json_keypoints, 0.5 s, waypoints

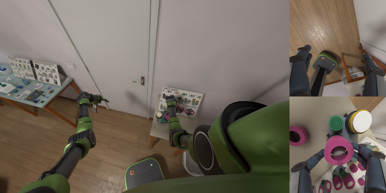R 475 -403 918, 13 3 -99, 95 29 13, 60, tips 0 -38 145, 12 40 147, -12 39 146. L 717 221 1031, 5 0 -100, 55 -84 3, 126, tips 0 75 145, 12 -74 147, -12 -74 147. Base. Camera 107 -24 1832, 59 -19 -79, -30 -95 0
{"right": {"points": [459.3, -407.0, 1037.4, 436.7, -414.5, 913.2, 512.7, -391.3, 923.8], "thumb": [0.0, -37.7, 144.7], "index": [11.5, 39.8, 146.5], "middle": [-11.5, 39.4, 146.2]}, "left": {"points": [711.5, 221.4, 1150.6, 757.0, 160.1, 1032.7, 677.1, 282.4, 1028.8], "thumb": [0.0, 75.2, 145.4], "index": [11.5, -74.1, 146.5], "middle": [-11.5, -74.1, 146.5]}, "base": [0.0, 0.0, 0.000]}

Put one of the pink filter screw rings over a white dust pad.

{"right": {"points": [459.5, -405.7, 1010.2, 443.8, -411.1, 886.9, 506.0, -392.7, 895.5], "thumb": [0.0, -2.7, 133.2], "index": [11.5, 8.8, 139.6], "middle": [-11.5, 9.4, 139.2]}, "left": {"points": [711.3, 221.4, 1150.7, 756.7, 160.0, 1032.8, 676.8, 282.3, 1028.9]}}
